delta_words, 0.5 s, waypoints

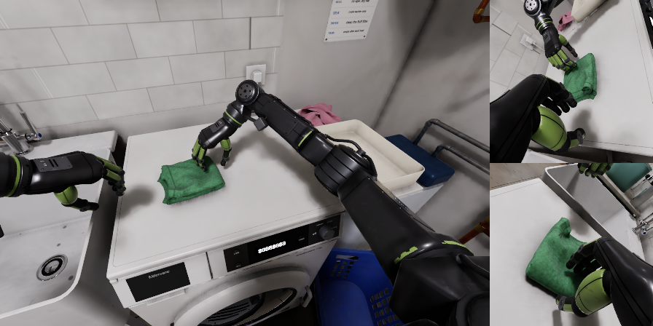R -92 422 464, -10 99 -5, -90 -12 -41, 43, tips 15 17 124, 21 75 126, 4 75 125, -12 75 122, -27 77 109. L -282 341 273, -2 97 23, -70 15 -70, 35, tips 15 -22 124, 21 -72 125, 4 -71 125, -12 -72 122, -27 -74 109. Base. Head -18 42. Camera 1317, 0 67 74, 100 0 0

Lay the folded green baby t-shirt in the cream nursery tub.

R down 26 close 4t500502500i500499500m500498500r500499500l500499500 L right 0 open 1t500500500m500500500r500500500l500500500 B500500500
